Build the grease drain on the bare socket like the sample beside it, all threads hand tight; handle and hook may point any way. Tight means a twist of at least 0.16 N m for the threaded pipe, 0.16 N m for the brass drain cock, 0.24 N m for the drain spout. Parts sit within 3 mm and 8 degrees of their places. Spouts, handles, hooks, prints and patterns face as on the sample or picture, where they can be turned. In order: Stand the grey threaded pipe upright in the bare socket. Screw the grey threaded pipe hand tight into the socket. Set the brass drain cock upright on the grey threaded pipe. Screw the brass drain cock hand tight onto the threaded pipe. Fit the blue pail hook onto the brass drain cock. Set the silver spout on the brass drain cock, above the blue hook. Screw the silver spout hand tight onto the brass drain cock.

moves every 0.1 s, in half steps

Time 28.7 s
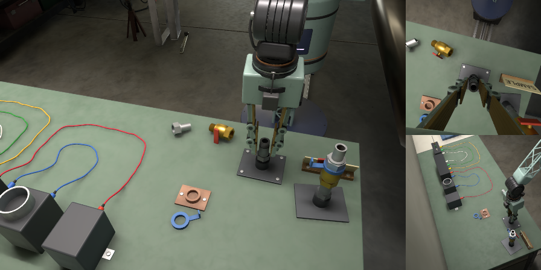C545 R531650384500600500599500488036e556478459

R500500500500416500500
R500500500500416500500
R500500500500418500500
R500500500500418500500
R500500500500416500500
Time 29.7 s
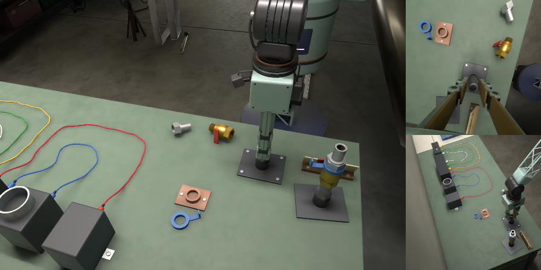C545 R531650383500600500515500599036e556478459

R500500500500416500500
R500500500500418500500
R500500500500422500464
R500500500500444500500
R500500500500474500500
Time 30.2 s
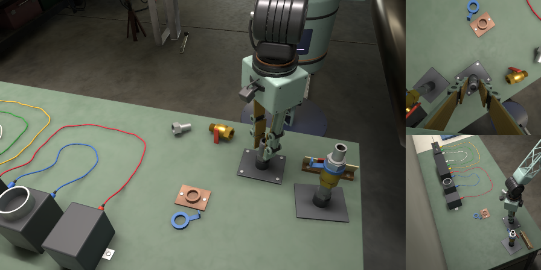C545 R531650383500600500448500586033e556478459

R500500500500498500500
R500500500500516500500
R500500500500542500500
R500500500500568500500
R500500500500582500500
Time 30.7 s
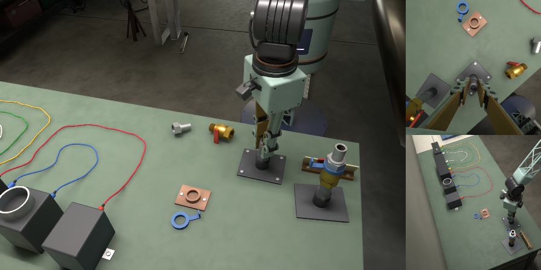C545 R531650383500600500472500596025e556478459

R500500500500584500500
R500500500500582500500
R500500500500582500500
R500500500500582500500
R500500500500582500500
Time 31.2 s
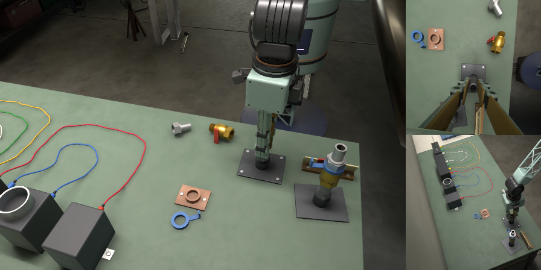C545 R531650384500600500546500589025e556478459

R500500500500582500500
R500500500500582500500
R500500500500582500500
R500500500500584500500
R500500500500584500500
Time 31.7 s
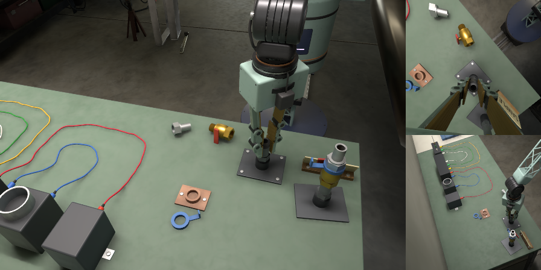C545 R531650384500600500595500532025e556478459

R500500500500582500500
R500500500500582500500
R500500500500582500500
R500500500500582500500
R500500500500582500500
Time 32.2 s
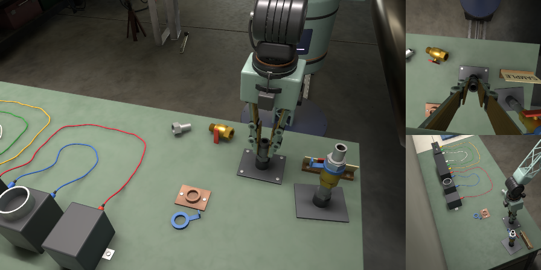C545 R531650384500600500591500458025e556478459

R500500500500584500500
R500500500500584500500
R500500500500582500500
R500500500500582500500
R500500500500582500500
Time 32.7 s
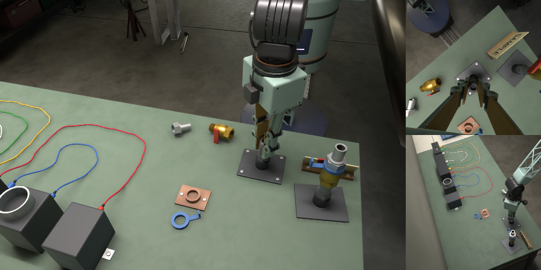C545 R531650384500600500536500407025e556478459

R500500500500582500500
R500500500500582500500
R500500500500584500500
R500500500500584500500
R499500502500582500500
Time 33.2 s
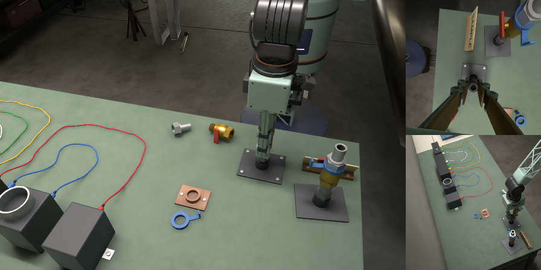C545 R531650383500600500461500408025e556478459

R499500502500582500500
R499500502500582500500
R500500500500584500500
R500500500500584500500
R499500502500582500500
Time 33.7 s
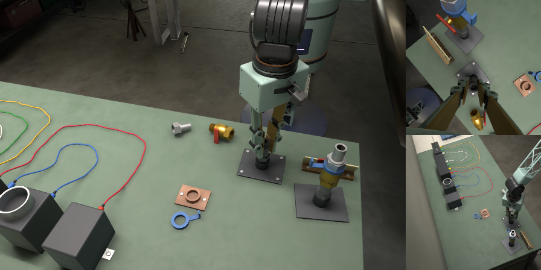C545 R531650383500600500408500461025e556478459

R499500502500582500500
R499500502500580500510
R500500500500556500500
hold
R500500500
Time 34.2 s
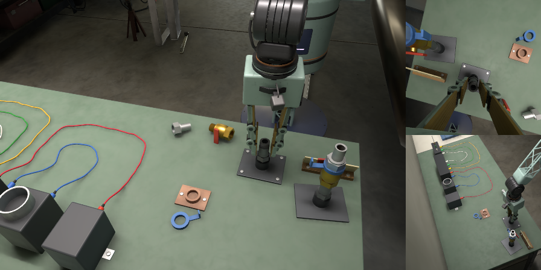C545 R531650383500600500401500515036e556478459

hold
hold
R500500500500466500500
R500500500500434500500
R500500500500418500500
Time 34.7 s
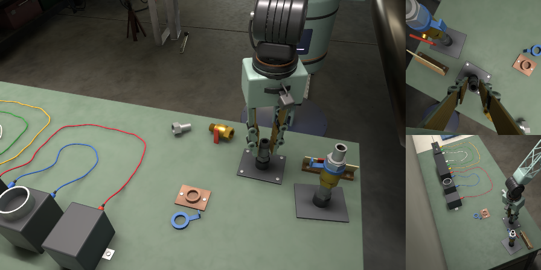C545 R531650384500600500401500484036e556478459

R500500500500416500500
R500500500500418500500
R500500500500420500500
R500500500500418500500
R500500500500418500500
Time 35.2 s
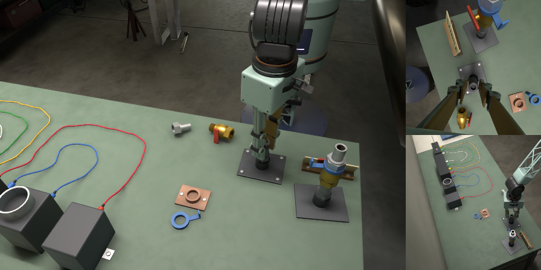C545 R531650384500600500440500420036e556478459

R500500500500418500500
R500500500500418500500
R500500500500418500500
R500500500500418500500
R500500500500418500500
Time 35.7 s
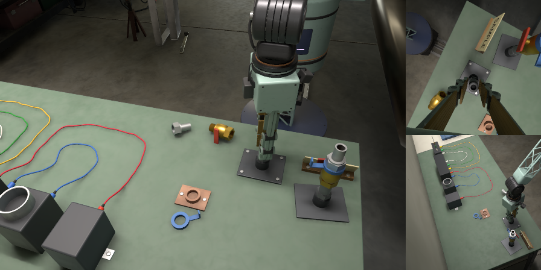C545 R531650384500600500511500401036e556478459

R500500500500418500500
R500500500500418500500
R500500500500418500500
R500500500500420500500
R500500500500420500500
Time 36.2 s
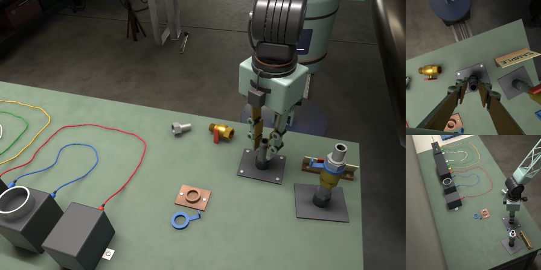C545 R531650384500600500576500435036e556478459

R500500500500418500500
R500500500500418500500
R500500500499418502500
R500500500499418502500
R500500500500418500500
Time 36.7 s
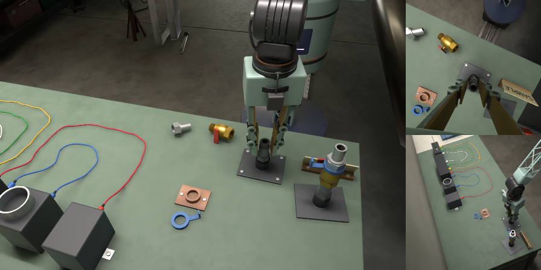C545 R531650384500600500600500506036e556478459

R500500500500418500500
R500500500500418500500
R502500501500420500500
R500500500500418500500
R500500500500418500500
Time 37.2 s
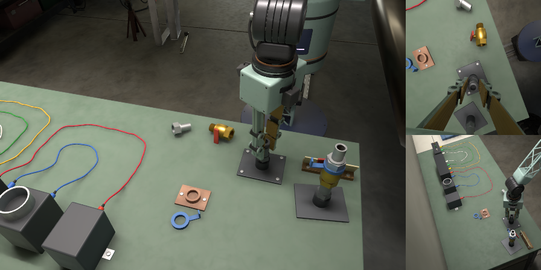C545 R531650384500600500568500573036e556478459

R500500500500418500500
R500500500500418500500
R500500500500418500500
R500500500499418502500
R500500500499420502500
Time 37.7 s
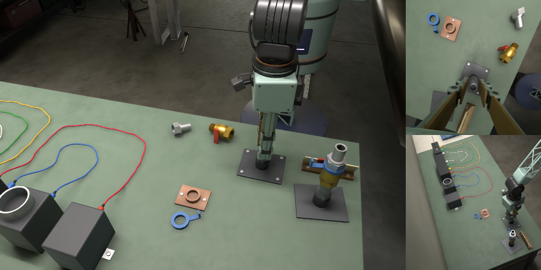C545 R531650384500600500500500600036e556478459

R500500500500420500500
R500500500500418500500
R500500500500418500464
R500500500500438500500
R500500500500466500500
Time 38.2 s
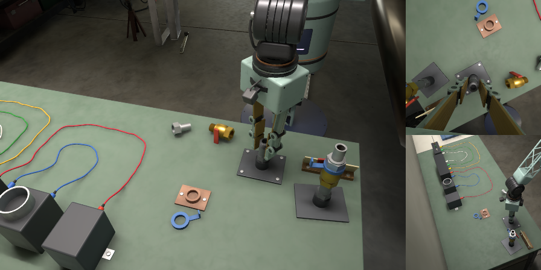C545 R531650384500600500439500579032e556478459

R500500500500492500500
R500500500500510500500
R500500500502534501500
R500500500500562500500
R500500500500578500500
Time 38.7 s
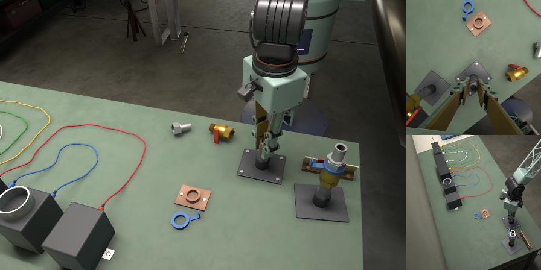C545 R531650384500600500465500594025e556478459

R500500500500582500500
R500500500500582500500
R500500500500584500500
R500500500500584500500
R500500500500584500500
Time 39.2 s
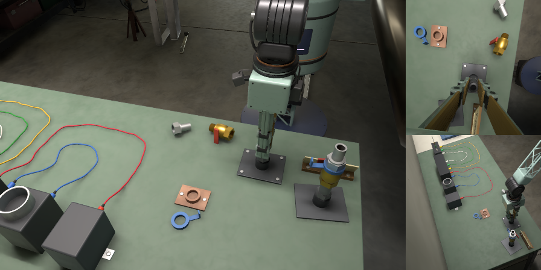C545 R531650383500600500540500592025e556478459

R500500500500582500500
R500500500500582500500
R500500500500584500500
R500500500500584500500
R500500500500584500500
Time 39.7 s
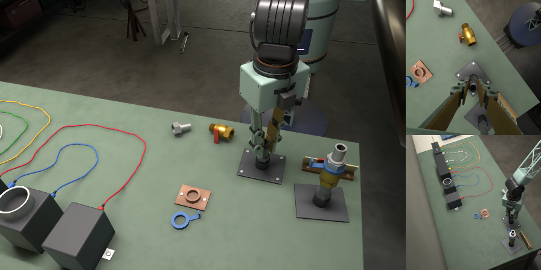C545 R531650383500600500592500538025e556478459

R500500500500582500500
R500500500500582500500
R500500500500584500500
R500500500500584500500
R500500500500582500500
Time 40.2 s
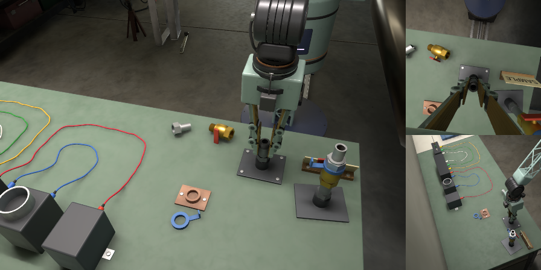C545 R531650383500600500593500463025e556478459

R500500500500582500500
R500500500500582500500
R500500500500584500500
R500500500500584500500
R500500500500582500500
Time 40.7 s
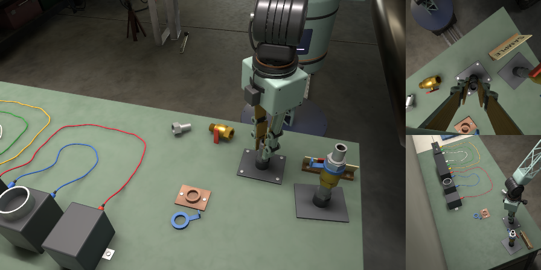C545 R531650383500600500542500409025e556478459

R500500500500582500500
R500500500500584500500
R500500500500584500500
R500500500500584500500
R500500500500582500500
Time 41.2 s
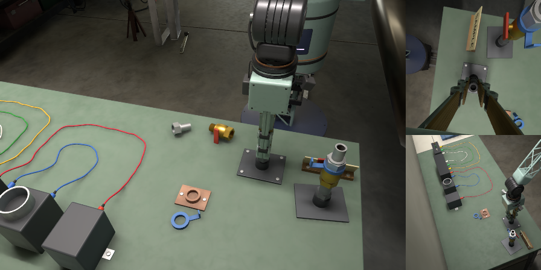C545 R531650383500600500467500406025e556478459

R500500500500580500500
R500500500500574500500
R500500500500566500500
R500500500500552500500
R500500500500540500500
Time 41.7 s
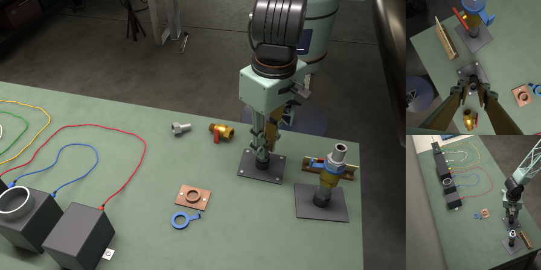C545 R531650383501600500421501439026e556479459

R500500500499522502500
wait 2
R500500500500502500500
hold
R500500500500502500515
hold
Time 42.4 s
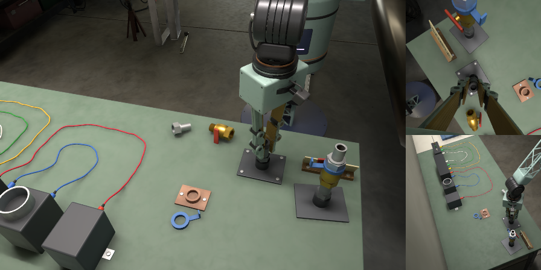C545 R531650383500600500417500444025e556478459

hold
hold
hold
hold
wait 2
R498494503497498498500
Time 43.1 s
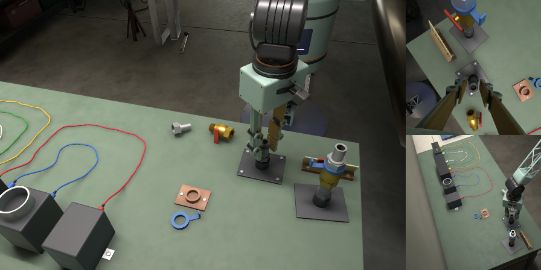C545 R531650383500600500417500445041e556478459

R493488507494496494500
R482482519489492488500
R473480526483490482500
R461482537480488479500
R452486543480488479500
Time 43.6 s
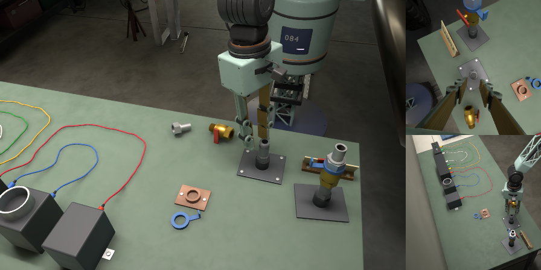C545 R525646390512598488422502438041e547473467

R444492552480488479500
R438492560481490478500
R433498568479488477500
R425502573479486477500
R422506578478486476500
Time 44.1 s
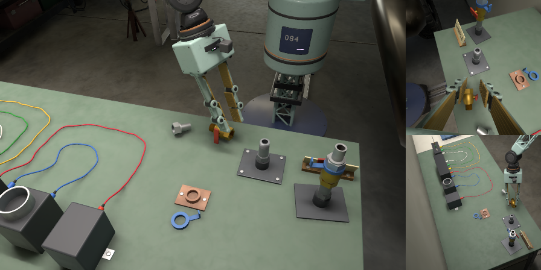C545 R508645407533590472430503429041e525471482

R422510578478486476500
R428514572476486474500
R438520564476484474500
R451528549476484474500
R468532534478486476500
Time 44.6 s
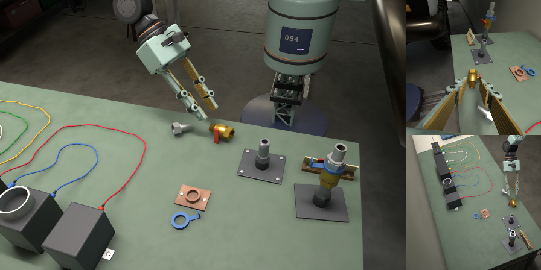C545 R491650423555573460440501420041e495485494

R483528518487490484500
R496522509493496493500
R503510502498498499500
hold
hold
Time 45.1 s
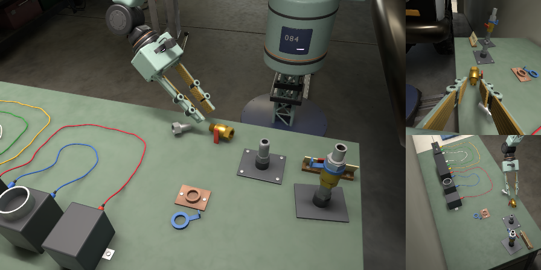C545 R490654425560568458443500418041e486494495

hold
R505514496
R511528491
R516542487500498500500
R519544486
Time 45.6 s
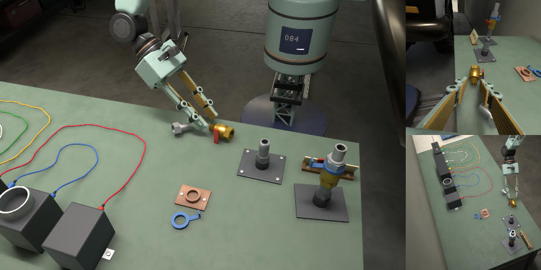C545 R493660423561568459444500417041e486497492

R513532487
R507518493502500501460
R501506498
R501502498
hold
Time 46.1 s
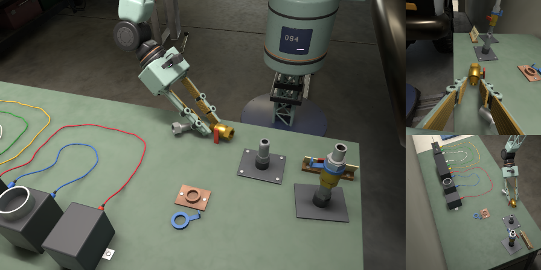C545 R494664421561568460444501417041e485501489

R500500500
hold
hold
hold
hold
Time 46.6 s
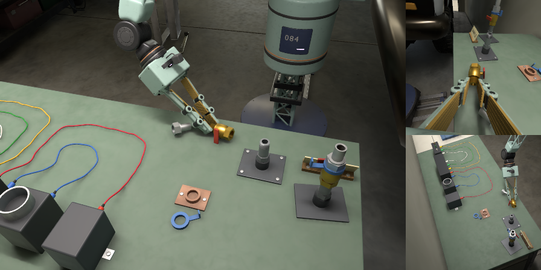C545 R494664421561569460444501417024e485501489

R500494500499500502500
R501484498498498506500
R503470495497492515500
R506460492499488523500
R508456488499484531500
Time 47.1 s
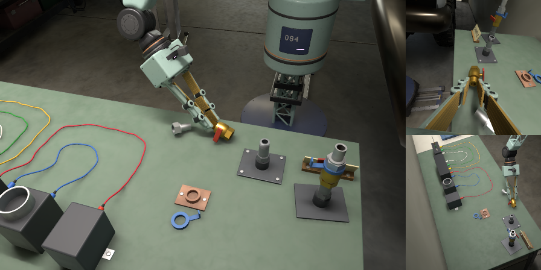C545 R495658420554575462450492414025e491493490

R509460487499482533500
R510462485499480533500
R511464483498480532500
R515464481498480532500
R518464481496480531500
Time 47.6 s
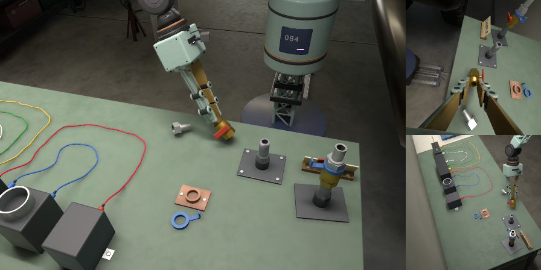C545 R498648416535588468470478407024e510476489

R519464479496480531500
R519464479496478531500
R523464477496478531500
R524464475494478530500
R526466476496478528500
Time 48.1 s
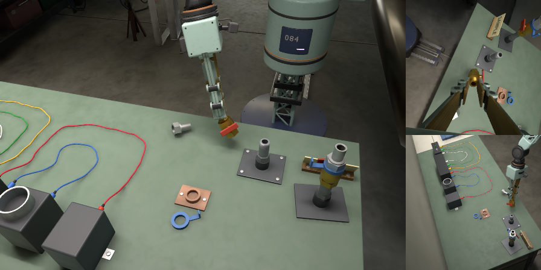C545 R504640410514594469497469405024e529463489

R527466474496478528500
R528468473496476528500
R531468472494476527500
R531468472494476527500
R532468473494476527500
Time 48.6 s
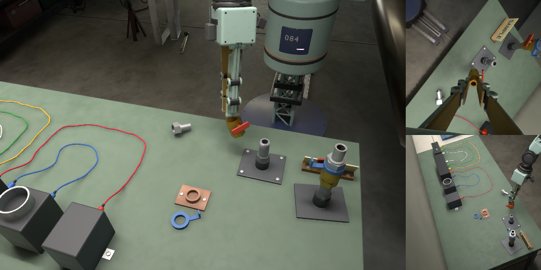C545 R511632403495594466526468409024e546455490

R532470473494476527500
R532472473492476526500
R532474473492476526500
R532474473494476527500
R534476474494476527500
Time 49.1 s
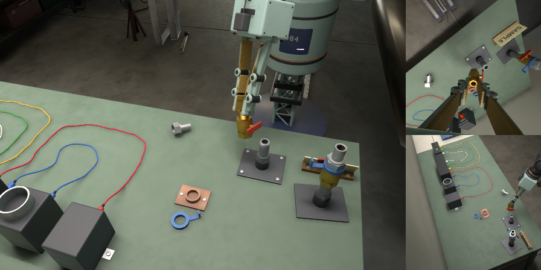C545 R520625396480588457553473420024e559451490

R532478473493476529500
R532482478492476526500
R533482476492474526500
R529488481492474526500
R529492481494474527500
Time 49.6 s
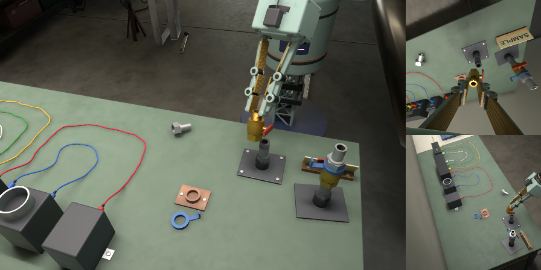C545 R528621390469578445575485436024e568450488

R524496485494476527500
R523502487494476527500
R519508489494478523500
R516514494496482517500
R509512497499490509500
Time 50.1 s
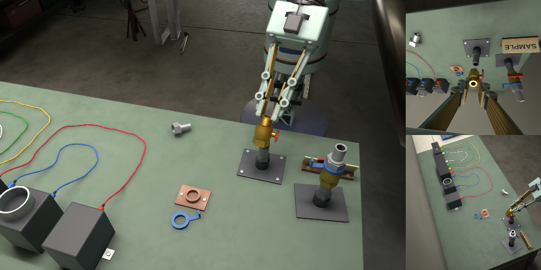C545 R533623387466568436588499452024e572454481

R504510498
hold
hold
hold
hold
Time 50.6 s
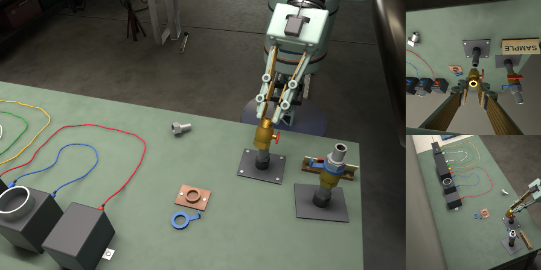C545 R533624387466569436588499453024e571455480

R499496502501500498500
R497494501503498495500
R496490499509494489500
R497488498517492485500
R497486498523490484500
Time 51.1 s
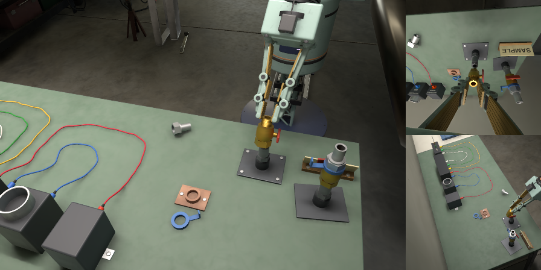C545 R532623386474577442590497456024e569452484

R496488499524488485500
R497494498525488488500
R498498496526488491500
R500500493525488495500
R499502494521490497500
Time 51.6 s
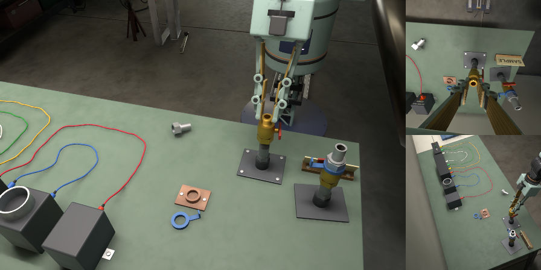C545 R532622386488592462594498465024e565451487

R501504496513494499500
R501504498504498501500
R503500499499498502500
hold
hold
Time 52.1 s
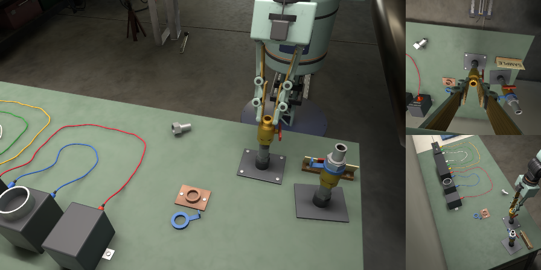C545 R532623385489593466595499468024e565452485

hold
hold
hold
R500500500
R500504500
R500508500503500499500
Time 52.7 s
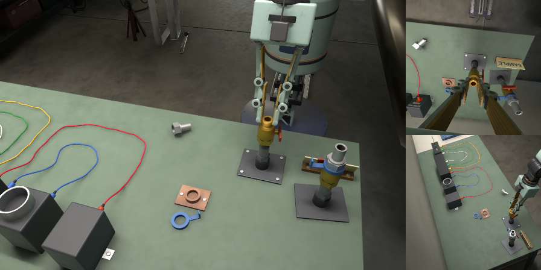C545 R532624385489593466595499467024e565453485

R500510500
R500510500500500500500
R500510500
R501506503
hold
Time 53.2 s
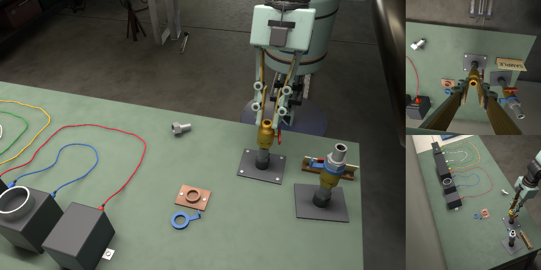C545 R532626385489593466595499467024e564454483

R500498500
hold
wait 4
R500500500500500500521
hold
hold
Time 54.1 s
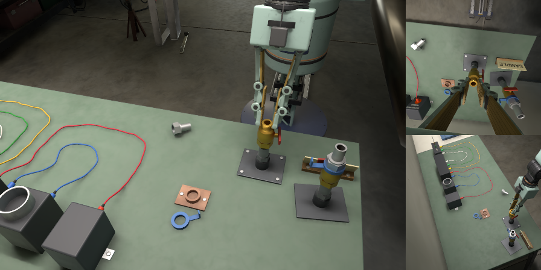C545 R532626385489593466595499467030e564454483

hold
hold
hold
hold
R500500500504496501500
R498500499509490501500
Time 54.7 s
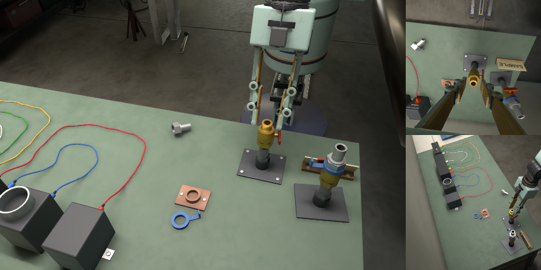C545 R532626385489594467595500468046e564454483

R499500497514482500500
R499500494519478501500
R499500494522474500500
R501502496522470500500
R499504497523470498500
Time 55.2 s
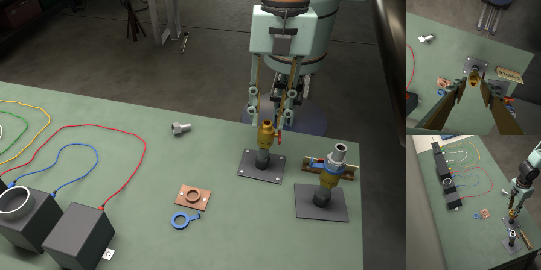C545 R532626384494598481599504490046e562458478

R499504497521470497500
R498506496521472497500
R497508498519474496500
R499508497514480497500
R500508500508488498460
